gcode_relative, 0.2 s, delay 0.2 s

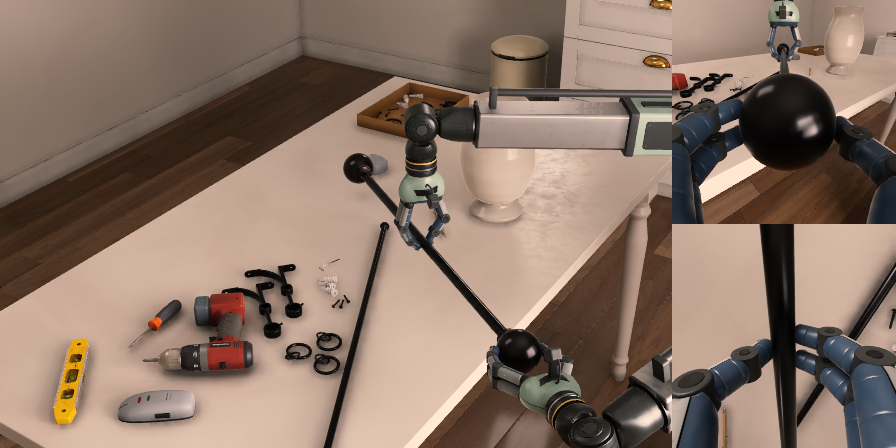R 714 -275 118, 0 4 -100, 99 13 0, 12, tips 0 -15 145, 12 14 146, -12 14 147. L 663 159 147, 11 -99 -9, -99 -11 -5, 63, tips 0 44 145, 12 -38 146, -12 -36 146. Camera 1117 1374 1127, -12 -86 -50, -99 16 -4

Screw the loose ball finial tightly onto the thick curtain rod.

T1 G91 G1 X0.0 Y0.0 Z0.0 A0.0 B0.0 C0.0 S0.0
T2 G91 G1 X0.1 Y-0.8 Z0.6 A3.1 B-22.2 C-2.5 S48.4
